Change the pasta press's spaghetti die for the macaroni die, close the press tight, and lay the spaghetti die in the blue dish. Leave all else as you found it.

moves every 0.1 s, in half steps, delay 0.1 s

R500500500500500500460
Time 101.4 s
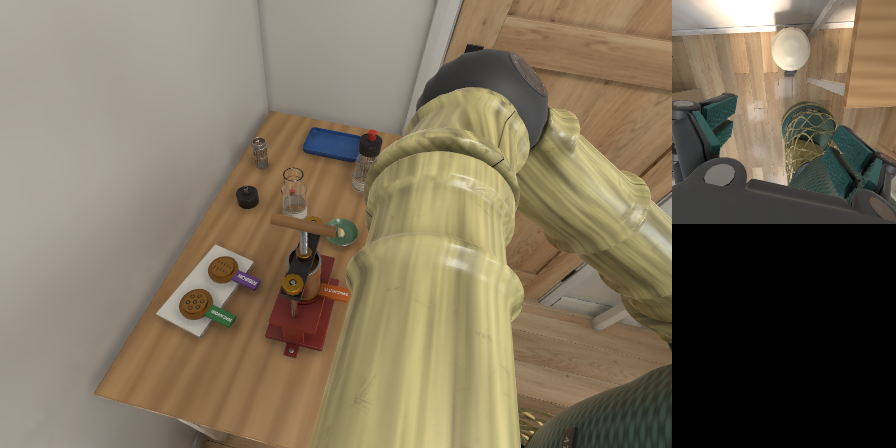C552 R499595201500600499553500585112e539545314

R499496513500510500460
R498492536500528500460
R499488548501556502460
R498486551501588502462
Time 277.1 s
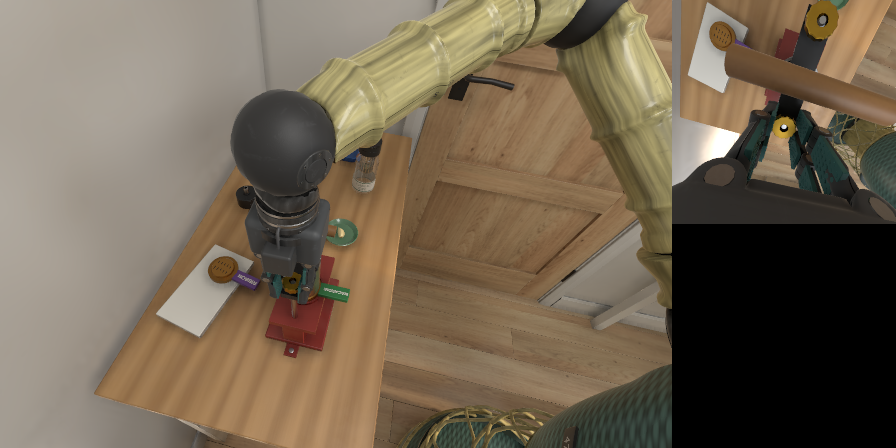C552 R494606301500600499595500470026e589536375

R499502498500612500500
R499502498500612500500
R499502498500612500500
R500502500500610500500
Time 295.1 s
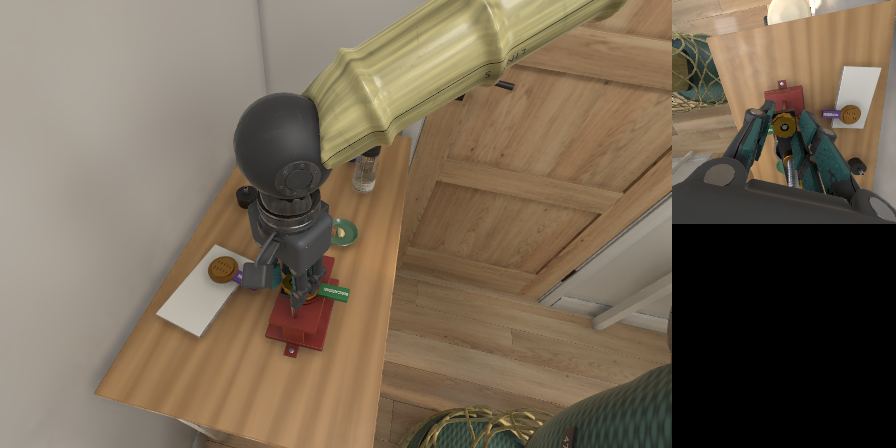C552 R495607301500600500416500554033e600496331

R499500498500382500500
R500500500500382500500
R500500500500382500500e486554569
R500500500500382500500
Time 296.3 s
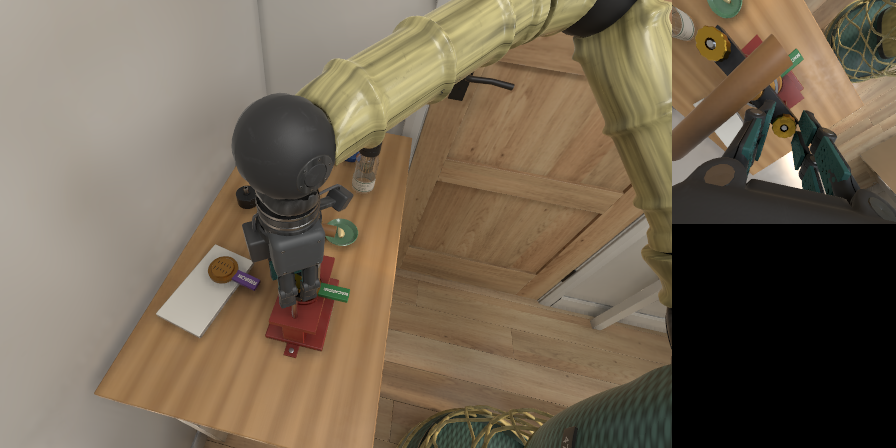C552 R495607301500600500537500407033e590532373

R500500500499392498500
R497502499500392500500
R499500498500394500500
R502500499502392499500
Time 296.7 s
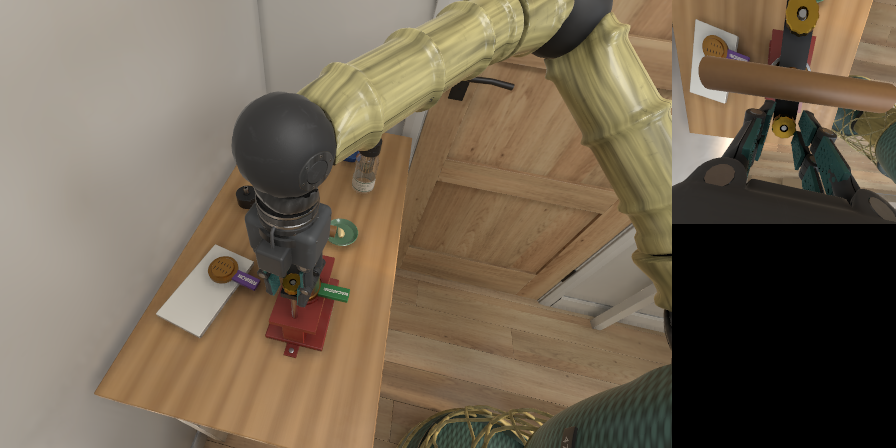C552 R495607301500600499596500474033e587542378

R500500500502392499500
R499502498500392500500
R499500498500392500500
R500500500500394500500
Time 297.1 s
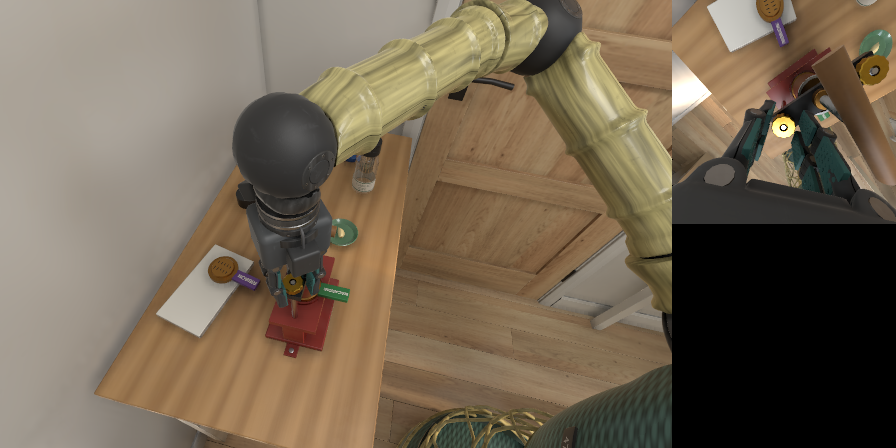C552 R495606301500600500585500553033e584551382

R499500498500396500500
R500500500502396499500e482542510
R502500499502396499500
R499502498500396500500
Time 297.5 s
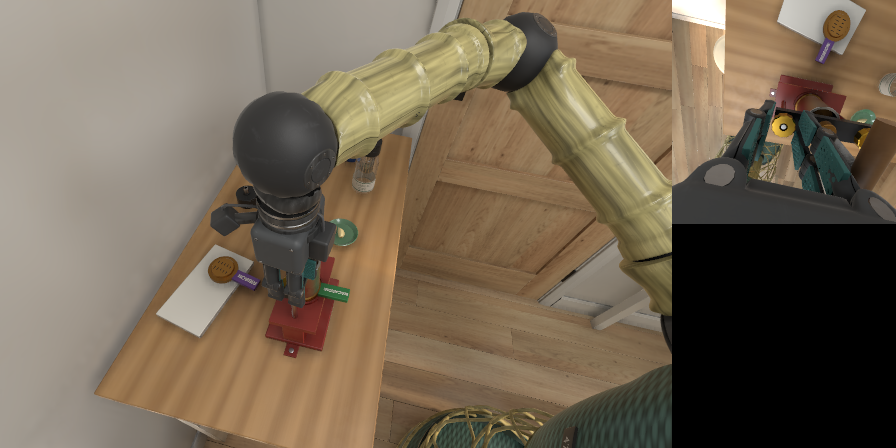C552 R495606301500600500522500598033e581560384

R499500498500410500500
R500500500500450500500
R500500500502484499466
hold
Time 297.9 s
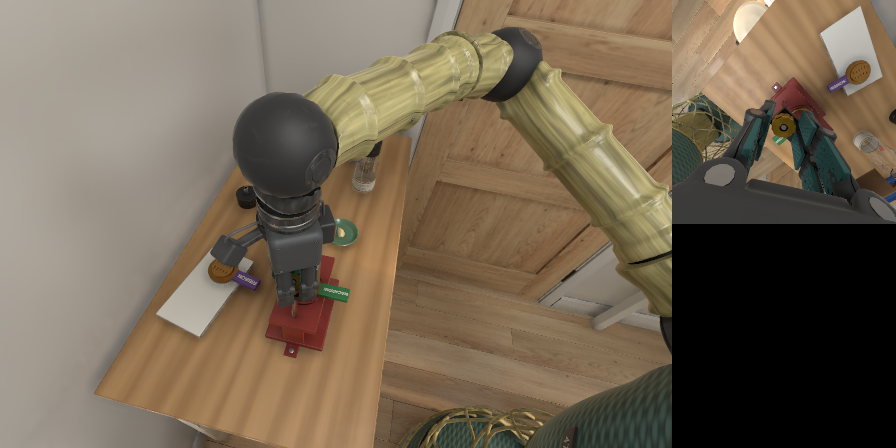C552 R495606301500600499470501595033e579566386

hold
R500500500
R500500500500514500500
R500500500500552500500
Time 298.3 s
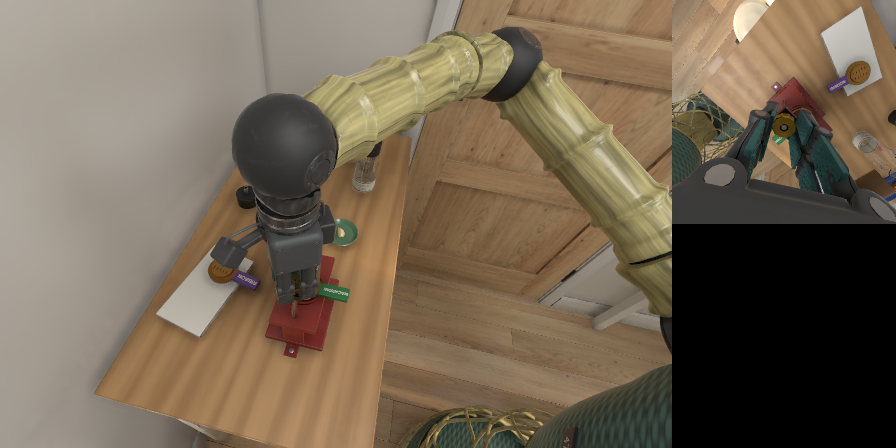C552 R495606301500600500471500596026e579565385

R500500500500588500500
R501500502500602500500e514472496
R501500502500606500500
R501500502500608500500
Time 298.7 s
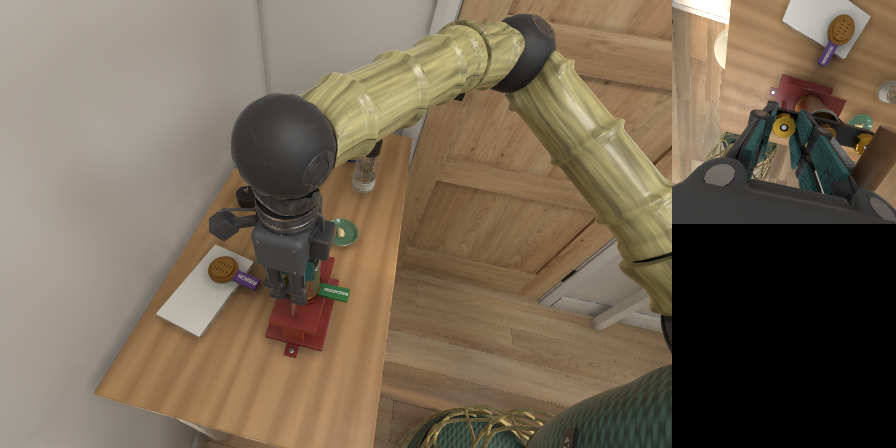C552 R495606301500600500534500594026e580560384

R501500502500608500500
R501500502500608500500
R501500502501608502500
R501500502501608502500e515464489
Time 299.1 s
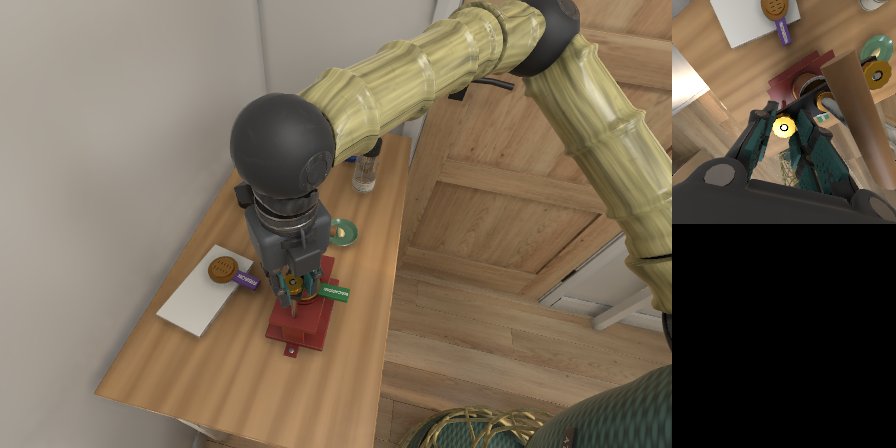C552 R494606301501600500592500539026e583552382

R501500502500608500500
R501500502500608500500
R503500501500608500500
R503500501500608500500
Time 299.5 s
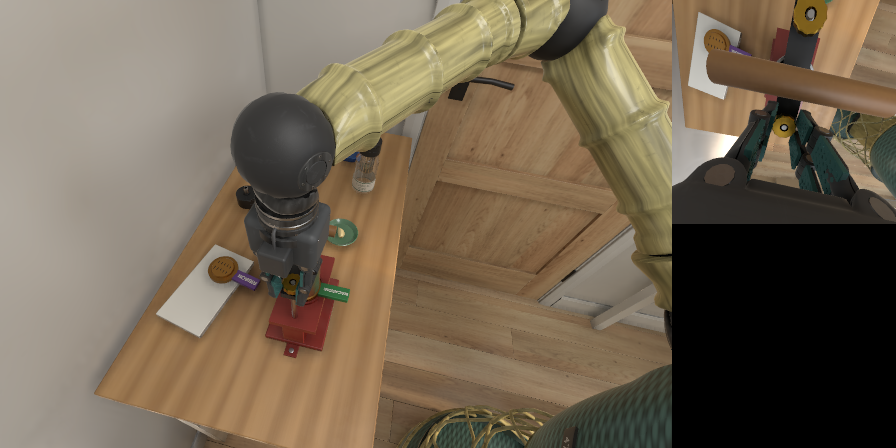C552 R494607301500600499592499460026e586543379

R503500501500608500500
R503500501500608500500
R503500501502608499500
R503500501500612500500
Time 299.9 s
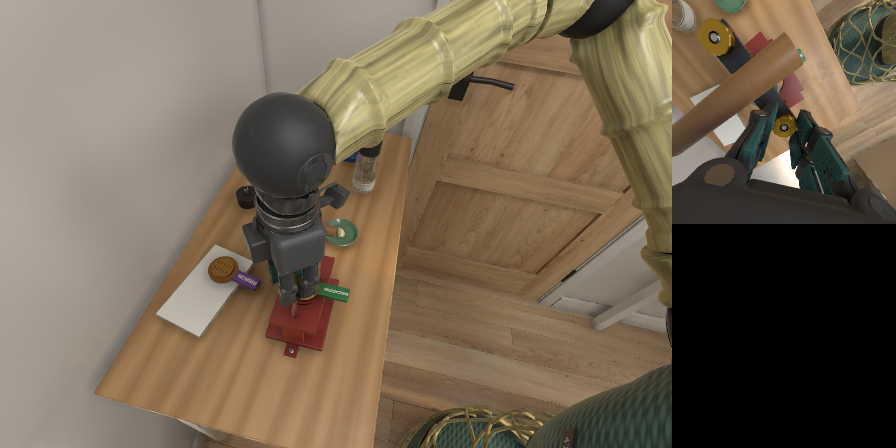C552 R494607301500600499543499410026e590533374

R503502501500612500500
R503502501499614498500
R503502501499612498500
R502502499500612500500
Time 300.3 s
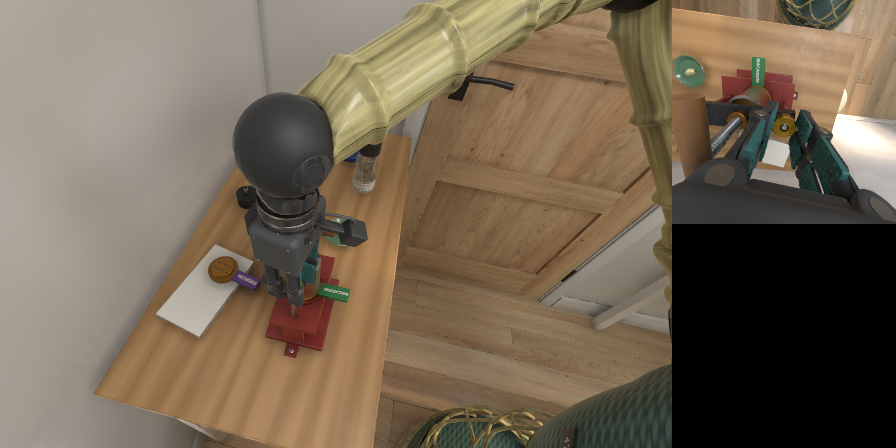C552 R494607301500600499451499413026e594522365

R502502499502614499500
R502502499502616499500
R502502499500616500500
R502502499499620498500
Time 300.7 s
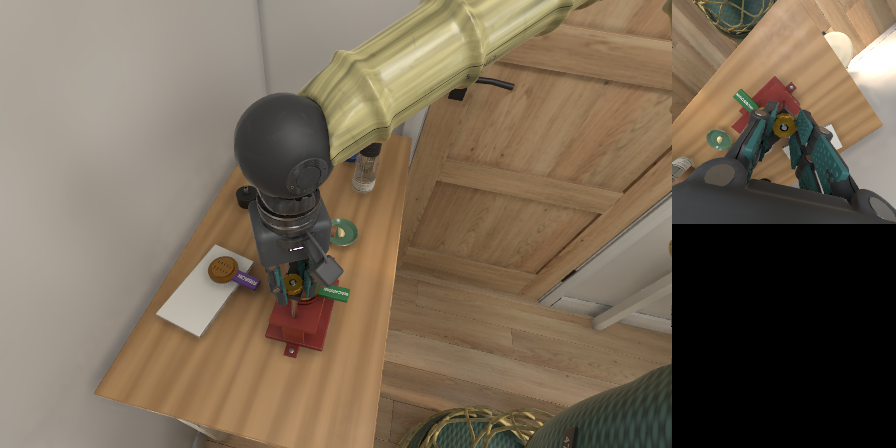C552 R495607301500600499402500480026e597510353

R502502499499620498500
R502502499501618497500
R502502499501618497500
R502502499501618497500
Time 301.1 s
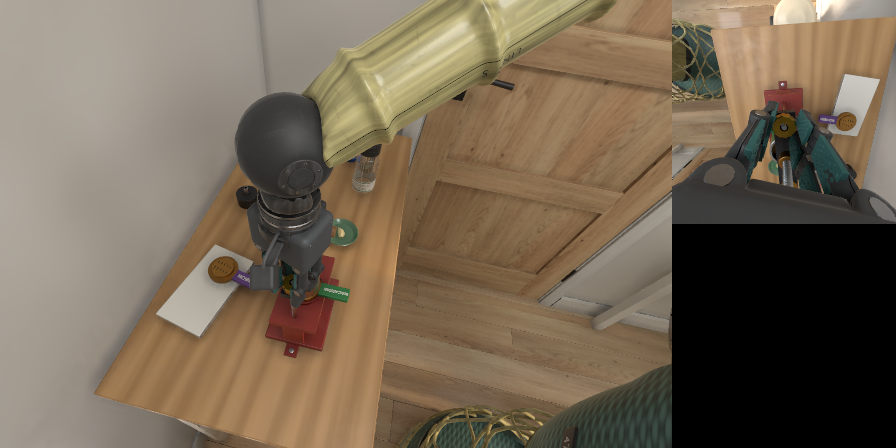C552 R495607301500600499423500564026e600498335

R500502500502598499500
R500502500502554499500
hold
hold
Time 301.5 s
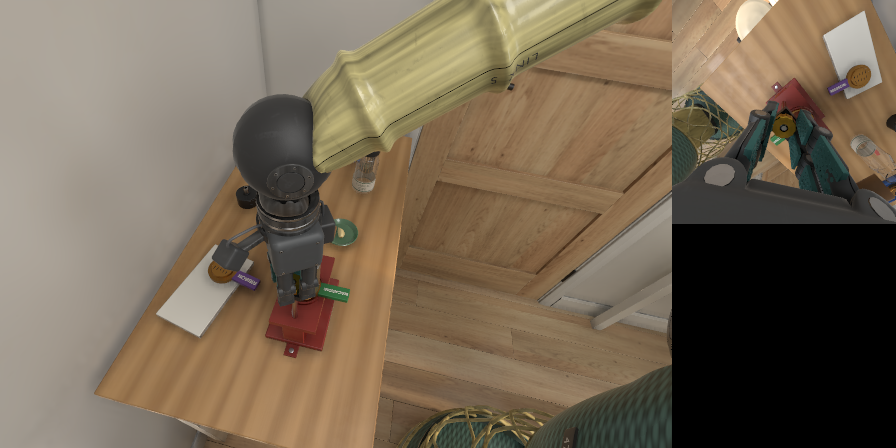C552 R495607301500600500466500594026e600492319

R502500499500504500510
R502500499500502500508
R500500500500502500500
hold
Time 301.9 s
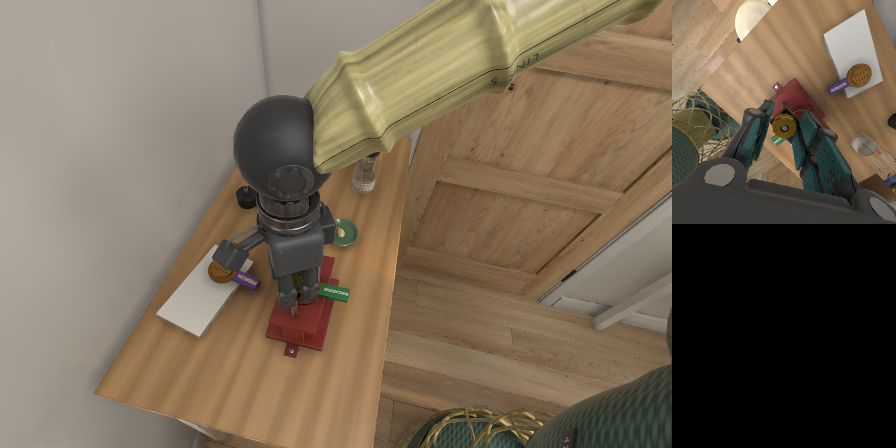C552 R495607301500600500467500595034e600492318

R500500500
hold
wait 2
R499478498
R500454496500496500500
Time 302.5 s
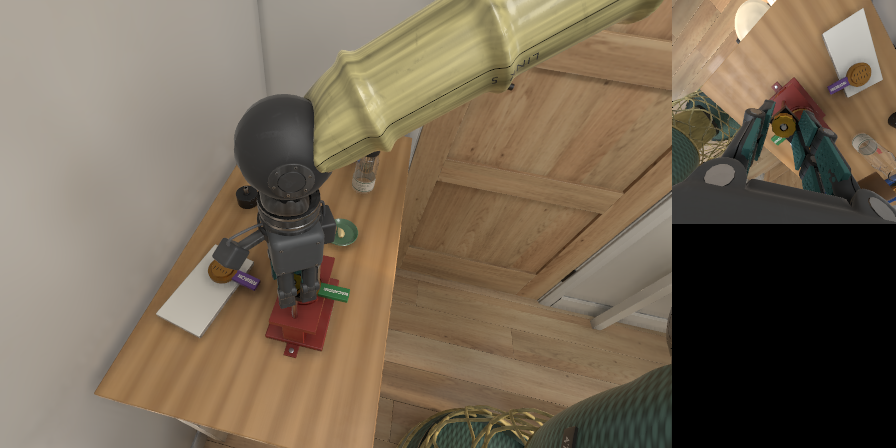C552 R495607301500600500468500595034e600492318

R503428488500482500500
R506414484500464500500e530506555
R512412503499450498500e531520589
R517424539499440498500e528536616
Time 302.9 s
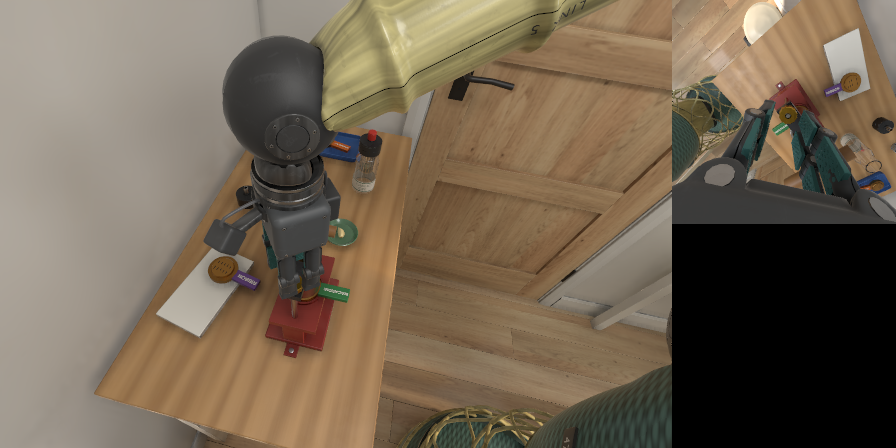C552 R495593299500600500455500589034e606491323

R522446577500430500500e532548632
R525474609500422500500e536554630
R522512612499420498500e526562617
R513544597499422498500e513566601
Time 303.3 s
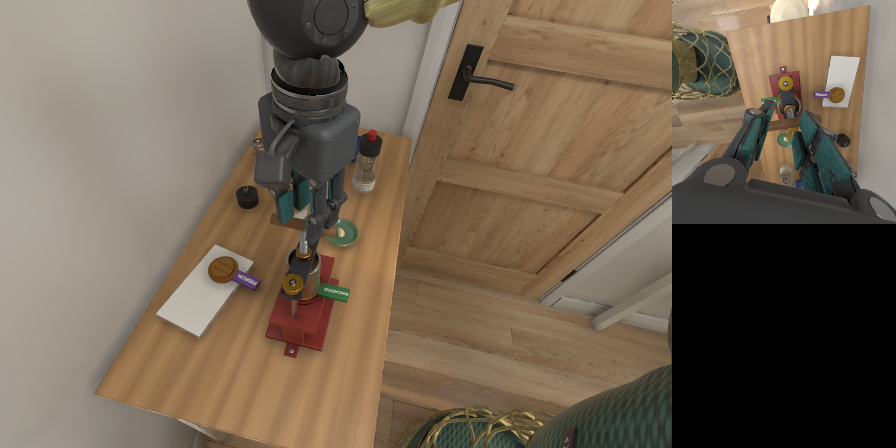C552 R500580314500600500417500556034e613500349

R503576562502442499500e497558573
R497588529502464499500
R498574510502482499500
R498550501
